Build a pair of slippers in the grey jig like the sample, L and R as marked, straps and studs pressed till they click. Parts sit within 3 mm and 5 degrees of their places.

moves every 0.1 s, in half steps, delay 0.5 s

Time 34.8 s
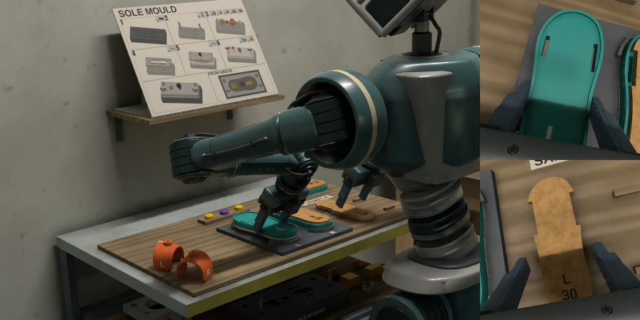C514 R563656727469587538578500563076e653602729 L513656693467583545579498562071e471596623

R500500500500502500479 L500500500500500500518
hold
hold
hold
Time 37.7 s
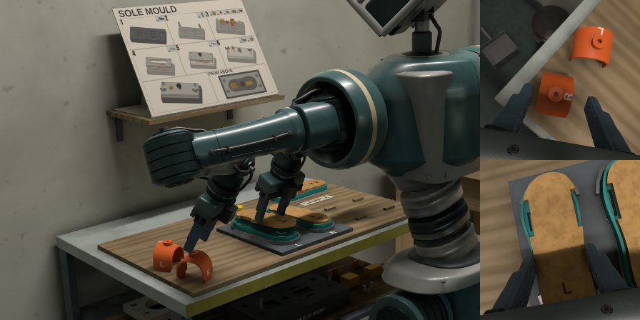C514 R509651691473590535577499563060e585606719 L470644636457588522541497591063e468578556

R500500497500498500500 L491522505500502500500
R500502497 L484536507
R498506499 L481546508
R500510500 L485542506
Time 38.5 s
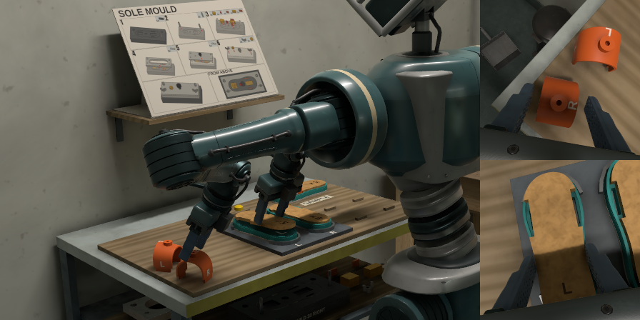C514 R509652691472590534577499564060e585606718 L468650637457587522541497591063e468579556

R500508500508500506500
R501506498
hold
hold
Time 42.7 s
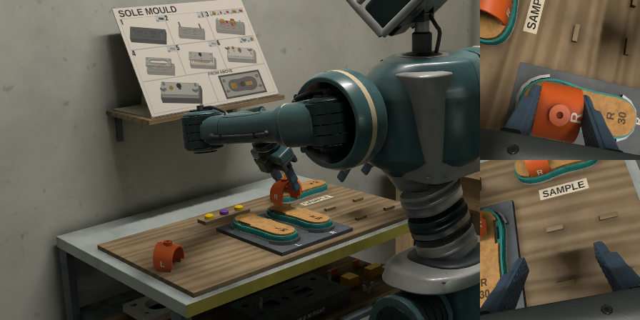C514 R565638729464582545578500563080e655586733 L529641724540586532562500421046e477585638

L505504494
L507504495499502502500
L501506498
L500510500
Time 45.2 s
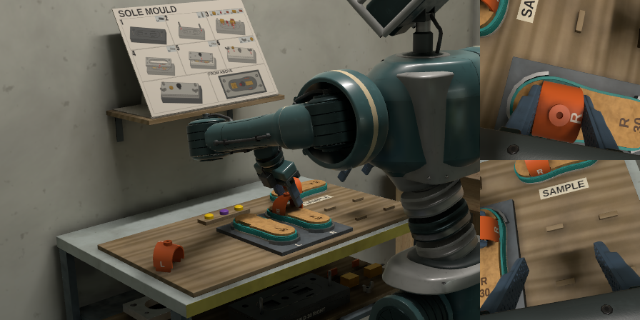C514 R566638729463581545578500563080e655586733 L530650724538587531562502421046e479589639

hold
L502500501502500501500
L502502501502500504500
hold
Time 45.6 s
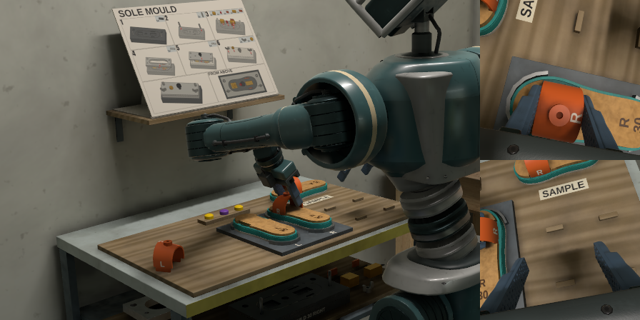C514 R565638729464582545578500563080e656586733 L530650724539587530562500421045e479589639

L500502500500502500517
hold
L500502500500500500500
hold
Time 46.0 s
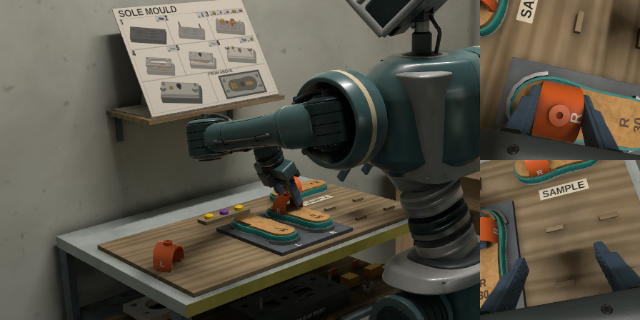C514 R565638729464582545578500563080e656586733 L530650724538587531562501421045e479589639

L500498500
L497486497
L490474490500500500518
L473468473499506502500
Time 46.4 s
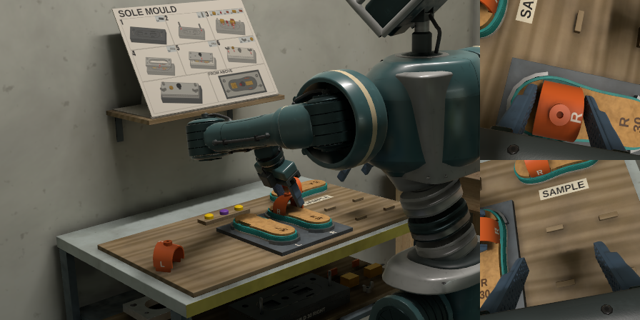C514 R565638729464582545578500563080e656586733 L530650724538587531561502421060e479589639

L454468455498512506500
L438478440494524511500
L430490431492536514500
L425498424490538515500e469476452
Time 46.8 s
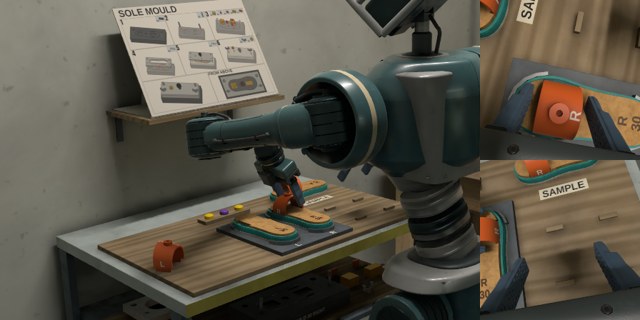C514 R565638729464582545578500563080e656586733 L530649724537587531561502421062e479588639

L423502423493534515500
L422502422493532515500
L422502422492532514500
L421502423492532514500
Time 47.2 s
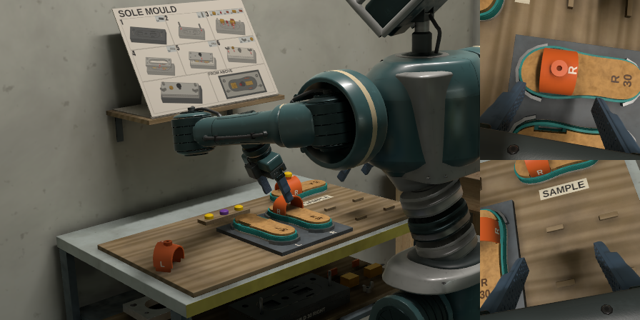C514 R565638729463582545578500563080e656586733 L521643716536590526554503416080e472584631

L422502424494532513500
L421502426499532514500
L421502426500532516500
L419502425500532516500
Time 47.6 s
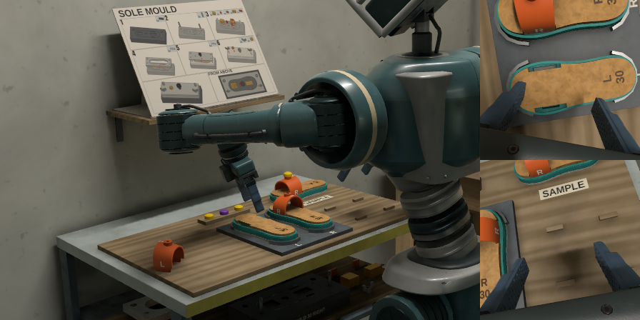C514 R565638729463582545578500563080e656586733 L505644700530594513530504405080e466580620

L421502426500532516500e491484431
L421502429500532516500e495484437
L421502429502534517500
L431504436500534516500
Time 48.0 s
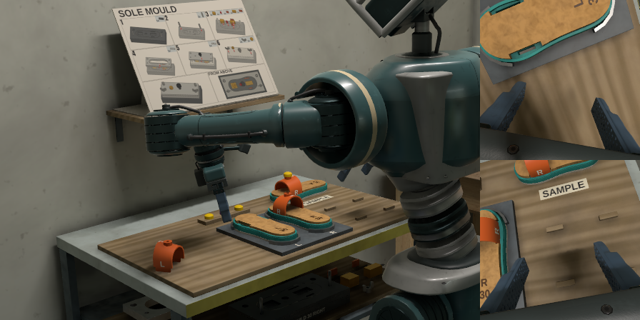C514 R565638729463582545578500563080e656586733 L488644684521598505506503400080e462578607

L440504444499530514500
L456504459501518508500
L469504472500506503500
L484504485
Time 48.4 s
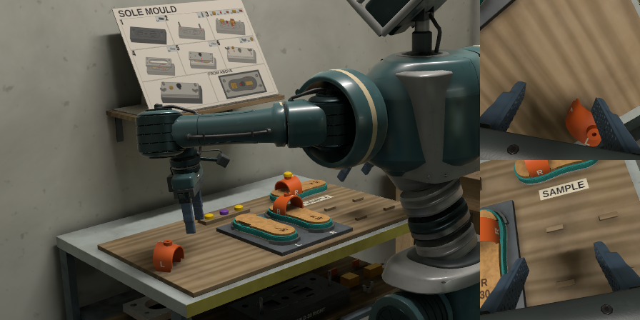C514 R565638729464582545578500563080e656586733 L468645666508600502479504402080e460575592

hold
hold
hold
hold
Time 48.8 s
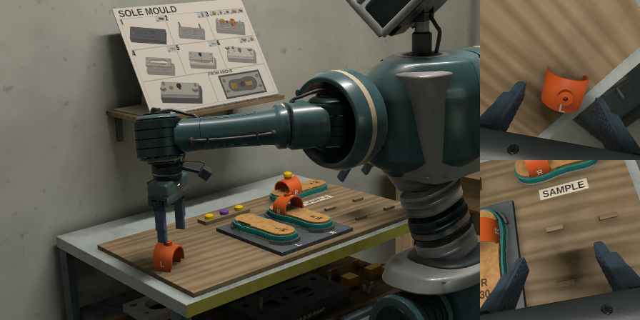C514 R565638729463582545578500563080e656586733 L456645656500600503462502408080e460575581

L499514502
L497530503
L497548503
L497554503
L499548502
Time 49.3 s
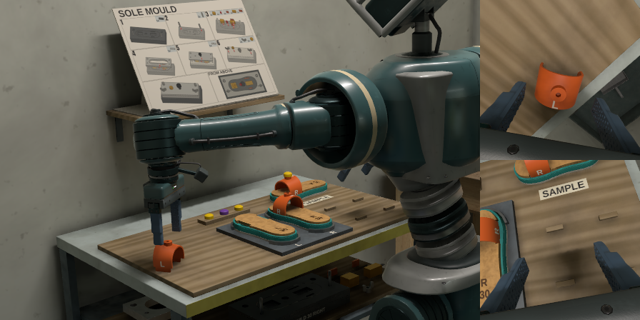C514 R565638729464582545578500563080e656586733 L455646655500600502462502408080e460575579

L500534500
L500516500
hold
hold
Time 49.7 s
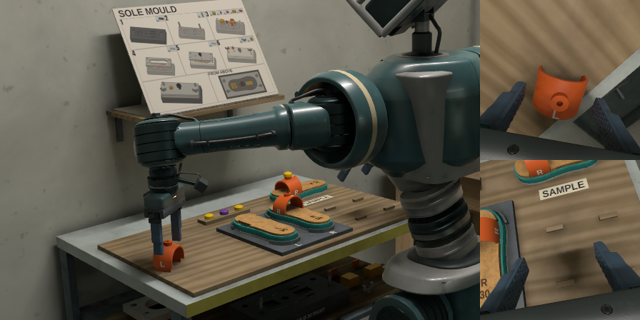C514 R565638729464582545578500563080e656586733 L455653655500600502462502407080e460577581

hold
L500500500502500501475
hold
hold
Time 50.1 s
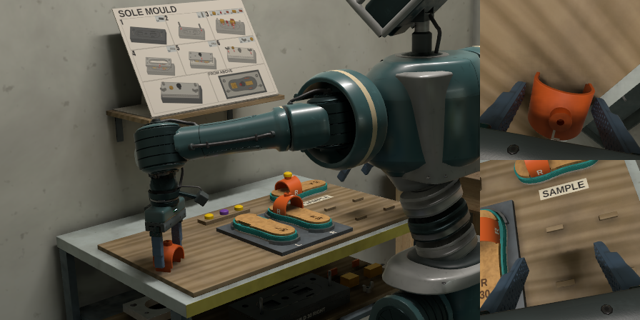C514 R565638729464582545578500563080e656586733 L455659656500600502462502407080e460580583

hold
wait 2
L500490500
L502474501
L507454508500498500500
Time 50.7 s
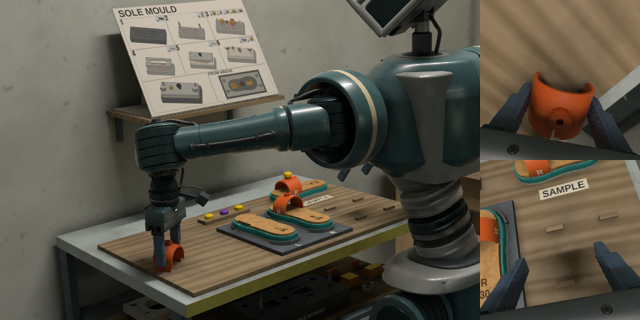C514 R565638729464582545578500563080e656586733 L455659656500600503462502408065e460580582

L519438518498492499500e498476506
L527440527500472500500e497476516
L532460534500444500500e497484526
L537482537500424500500e497492539
L545492546500418500500e499502546
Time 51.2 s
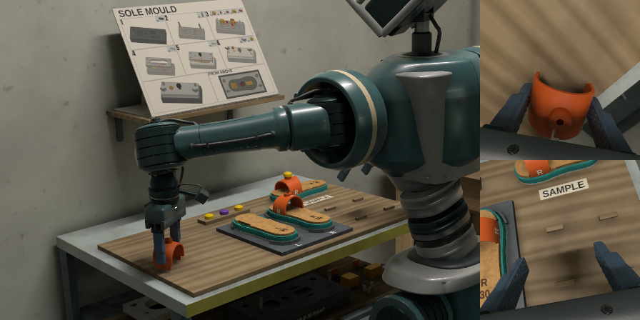C514 R565638729464582545578500563080e656586733 L455657656500600503462502408064e460579582

L553496553500414500500e500504554
L554500554500416500500e502500558
L554500554500416500500e505502561
L551498554500416500500
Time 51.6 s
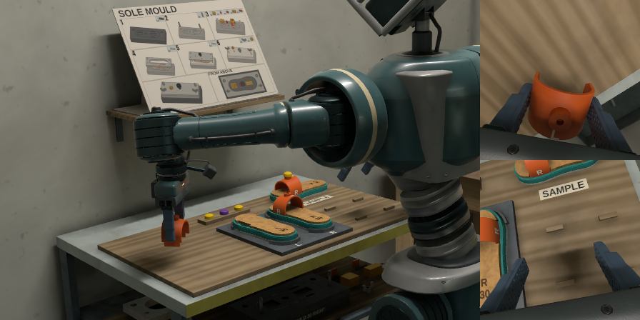C514 R565638729463582545578500563080e655586733 L460646661500600502483502401064e460575585

L553498555502414501500
L553500553500416500500
L556498555500416500500
L554498554500416500500
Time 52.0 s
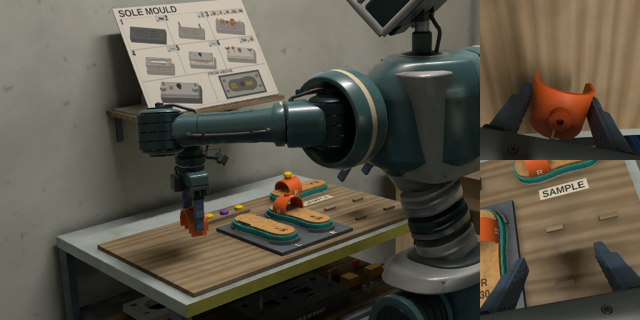C514 R565638729464582545578500563080e655586733 L471645671500600501543501410064e460575596

L554500554502414501500
L554500554503414500500
L551500551501416498500
L543502542501418498500e525500551
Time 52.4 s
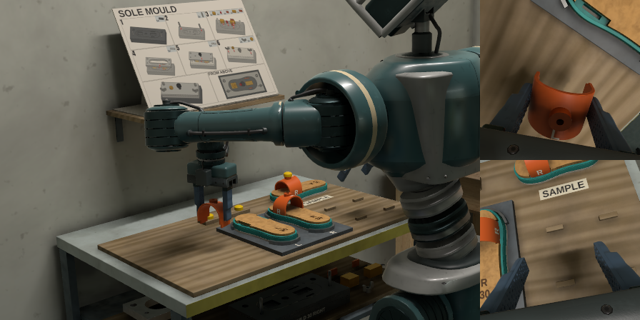C514 R565638729464582545578500563080e656586733 L482644682500600501587500451064e462576609

L534504535500430500500
L526506529500450500500
L521514522500472500500
L516522515
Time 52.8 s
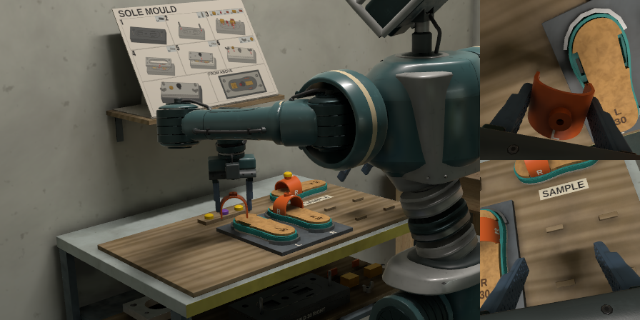C514 R565638729464582545578500563080e655586733 L494644693501600501599499511064e467578622

L510520510
L505510504
hold
hold
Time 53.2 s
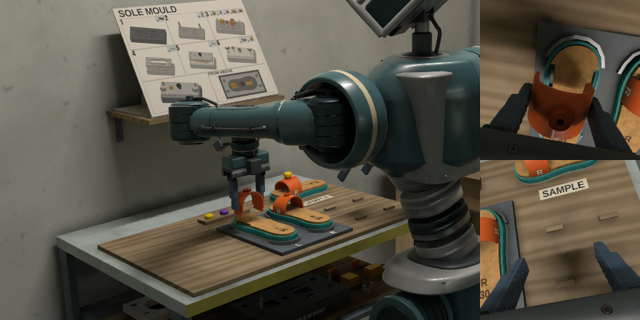C514 R565638729464582545578500563080e655586733 L502645701502600501582498557064e471578631

hold
L500506500
L500512500
L500514500
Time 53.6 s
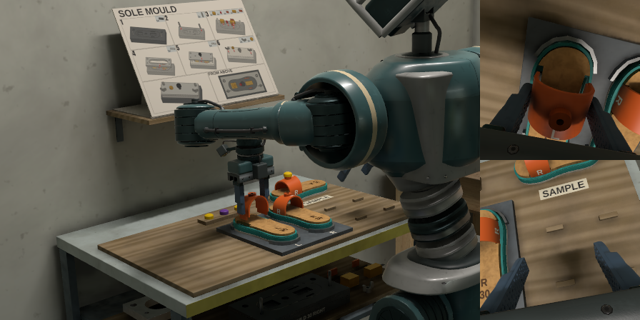C514 R565638729464582545578500563080e656586733 L504648704502600501579498561064e473580634

L499514502
L500516500
L502518501
L502516501
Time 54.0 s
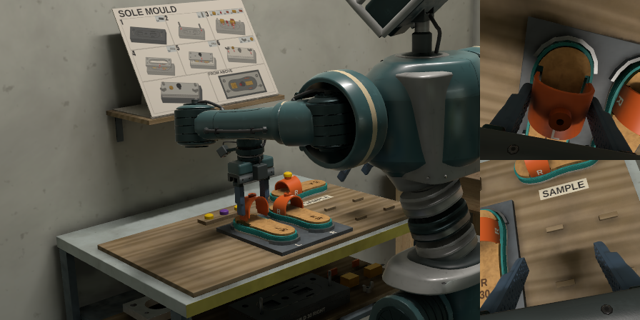C514 R565638729464582545578500563080e656586733 L504649703502600501579497561064e473581634

L501514498499500502500
hold
L500502500
hold
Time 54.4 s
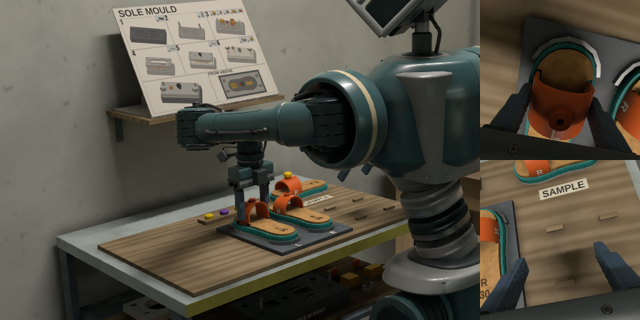C514 R565638729464582545578500563080e656586733 L504653704502600501579497561064e474582634

hold
L500508500
L500516500
L500522500
L500526500
L500528500
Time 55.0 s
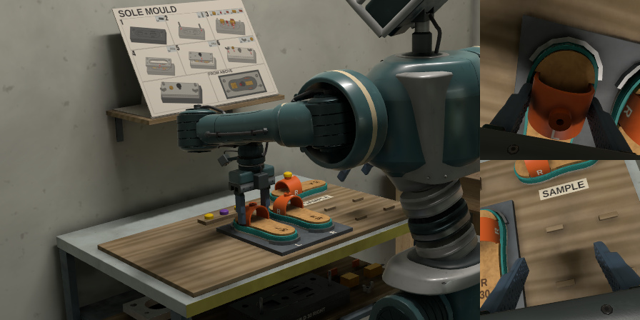C514 R565638729464582545578500563080e656586733 L505655704501600501579498561064e474584635

L500524500
L500518500
L500510500
L500502500
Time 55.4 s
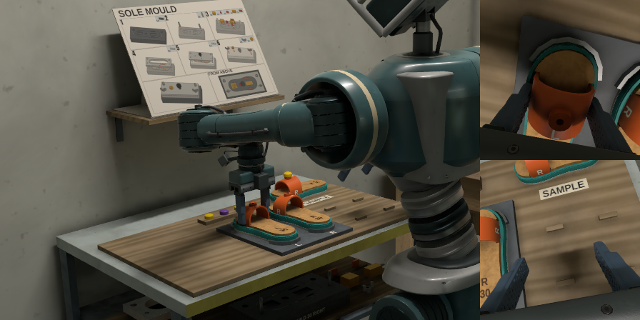C514 R566637729463581545578500563080e655586733 L505655704501600501579498561064e475584635

L500496500
L500494500
hold
hold
L500498500
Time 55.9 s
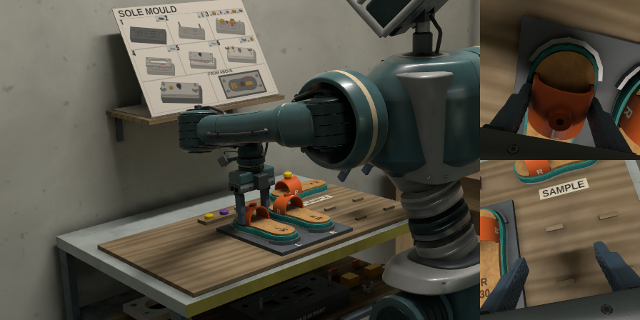C514 R565638729464582545578500563080e656586733 L504655704501600501579498561064e475584635

hold
L500500500
L500504500
L500506500
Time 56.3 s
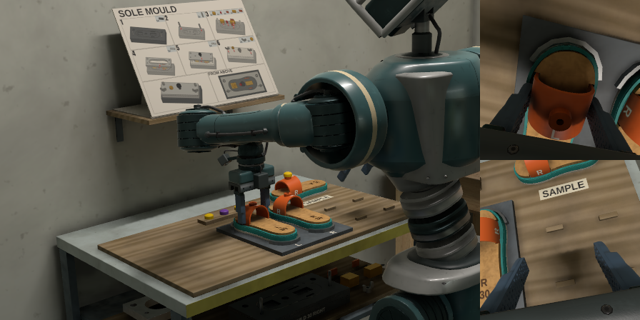C514 R565638729464582545578500563080e656586733 L504654704501600501579498561064e474584635

L500504500500500500516
hold
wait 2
L500498500
L499484502
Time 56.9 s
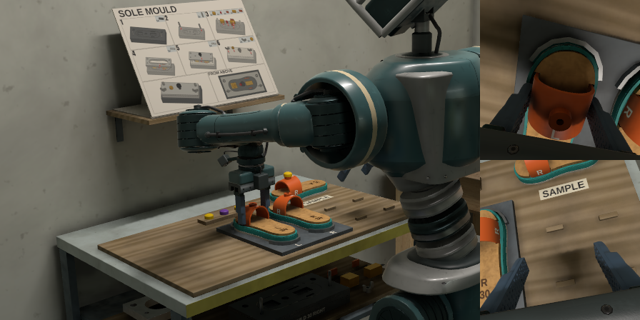C514 R565638729464582545578500563080e656586733 L504655704501600501579498561064e474584635

L495468503502500501500
L483460512507502503500
L472462521514504508500
L459472531522506515500
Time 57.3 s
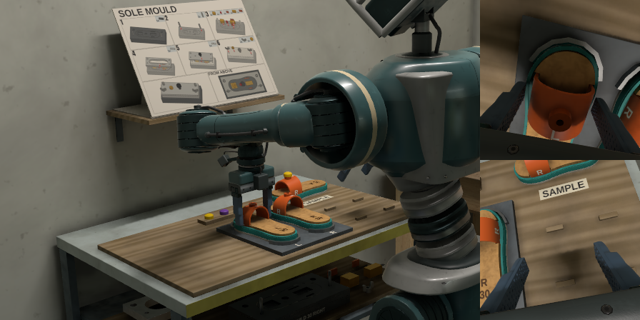C514 R565638729464582545578500563080e656586733 L504655704501600501579498561080e474584635

L451486538525508520460
L445496543528508523460
L442498546531508522460
L440498546532510521500
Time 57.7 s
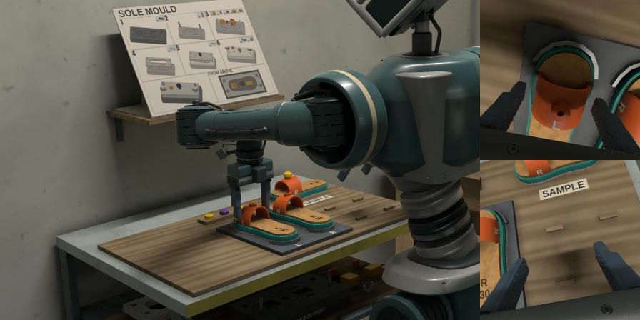C514 R565638729464582545578500563080e656586733 L503651704501600502579498561080e474581634

L442498546531510519500
L452500541531508519500
L460504534529508518500
L471512523518504512500
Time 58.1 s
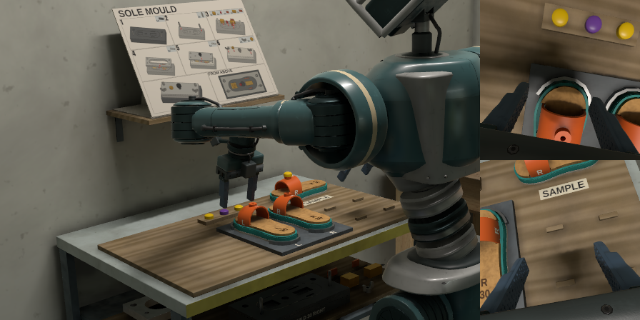C514 R565638729464582545578500563080e656586733 L493646713488597521583498556069e472579632

L477518515
L488514508
hold
hold
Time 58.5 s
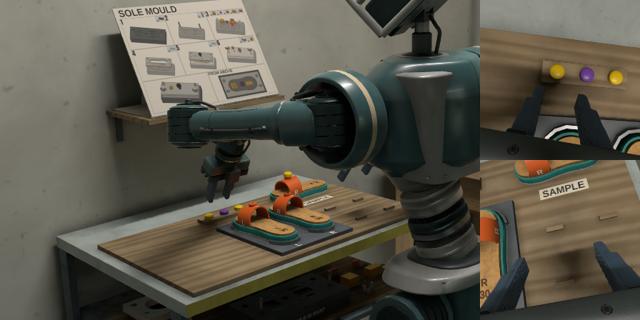C514 R565638729464582545578500563080e656586733 L483645722478588541586498551038e470580628

hold
L501512506500502500500
L501524511
L499538514e513514516
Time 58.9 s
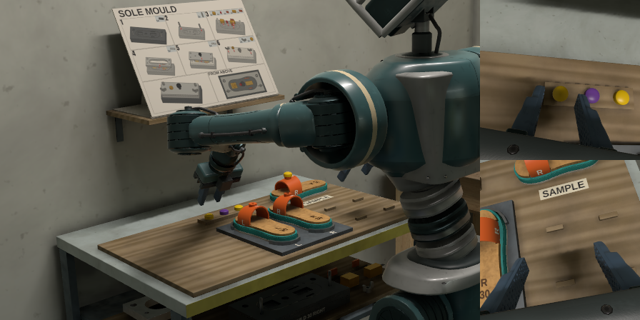C514 R565638729464582545578500563080e656586733 L477648726473582551587498549038e470583628

L495542516502500501500
L494538513
L495524509
L496512505
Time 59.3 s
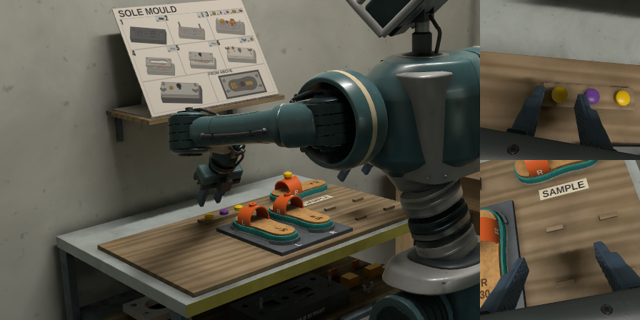C514 R565638729464582545578500563080e656586733 L477650727474582552588498548038e470584628

hold
hold
hold
L500500500500500500477
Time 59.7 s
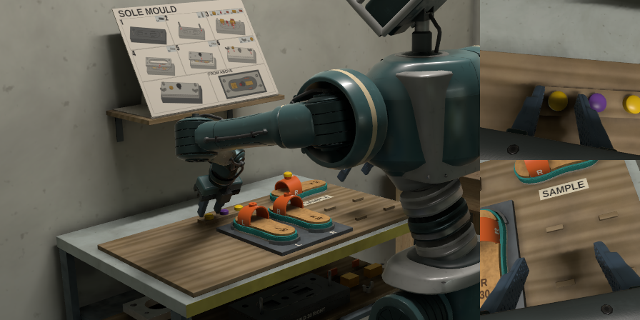C514 R565638729464582545578500563080e655586733 L476657730473581552588498548038e473588632

hold
hold
hold
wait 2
L500492500
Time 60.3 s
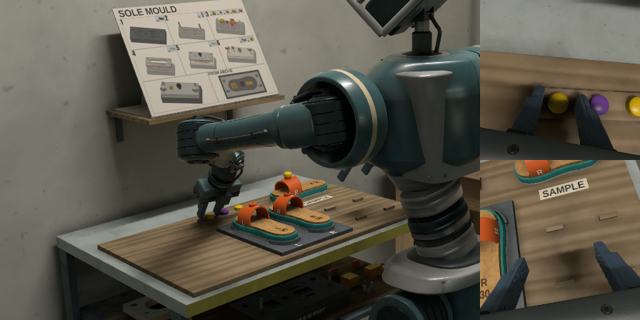C514 R565638729464582545578500563080e655586733 L476658731473581552588498548038e474589632

L500480500500500500490
L500458500
L501434498
L513424487
L534432471498500499500e480456477
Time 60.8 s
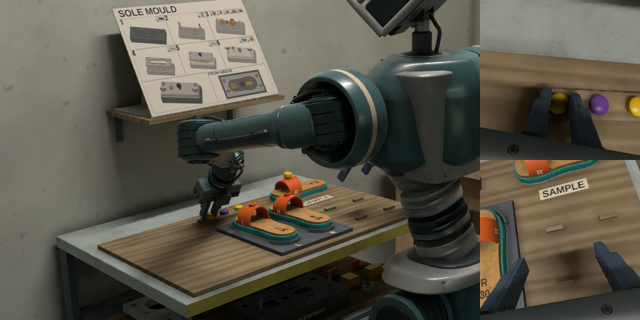C514 R565638729464582545578500563080e655586733 L476658731473581552588498548022e474589632

L552452455
L566472443
L573484438
L575488435
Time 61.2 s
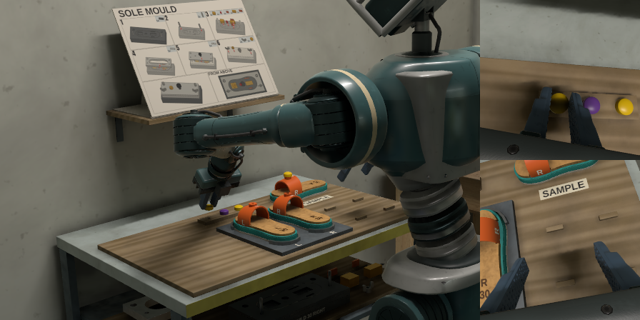C514 R565638729464582545578500563080e655586733 L476652731473581552588498548022e472584631

L568492441e493494487
L557498451e498496496
L542508464e500502500
L526516477
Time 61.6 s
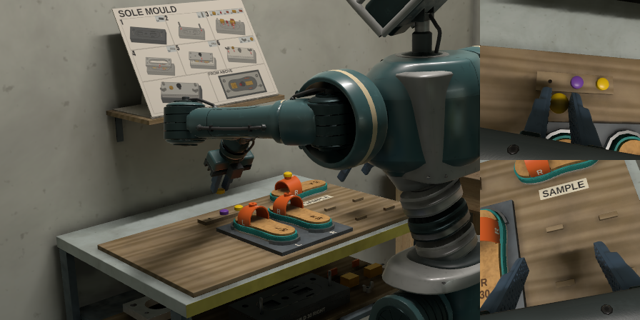C514 R565638729464582545578500563080e656586733 L484639723474581552588498548022e468578626

L514516488
L505508497
hold
hold
